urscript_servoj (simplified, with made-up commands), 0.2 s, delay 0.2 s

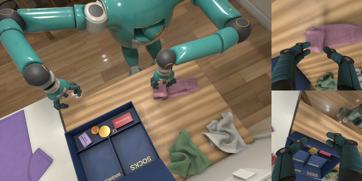R joints 101 121 -68 115 111 -91 -105, 370 -461 189, -1 1 -100, -58 82 1, 52, tips 0 -35 145, 12 34 147, -12 34 147. L joints 114 34 -73 103 -89 90 164, 421 -43 87, 1 -1 -100, 35 94 0, 35, tips 0 27 145, 12 -25 147, -12 -25 147. Torso joints 385. Base. Camera 719 -216 852, -39 5 -92, 34 94 -9
right: servoj([1.7649, 2.1086, -1.1911, 2.0062, 1.9445, -1.5826, -1.8250])
right: rq_move(150)
right: set_thumb([0.000, -0.035, 0.145])
right: set_index([0.012, 0.034, 0.147])
right: set_middle([-0.012, 0.034, 0.147])
left: servoj([1.9931, 0.5970, -1.2777, 1.8024, -1.5475, 1.5784, 2.8555])
left: rq_move(185)
left: set_thumb([0.000, 0.027, 0.145])
left: set_index([0.012, -0.025, 0.147])
left: set_middle([-0.012, -0.025, 0.147])
set_torso([0.385])
set_base([0.000, 0.000, 0.0000])

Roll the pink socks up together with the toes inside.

right: servoj([1.7650, 2.1089, -1.1914, 2.0059, 1.9453, -1.5817, -1.8258])
right: set_middle([-0.012, 0.034, 0.146])
left: servoj([2.0429, 0.5035, -1.3132, 1.7436, -1.5514, 1.6335, 2.8987])
left: set_thumb([0.000, 0.027, 0.146])
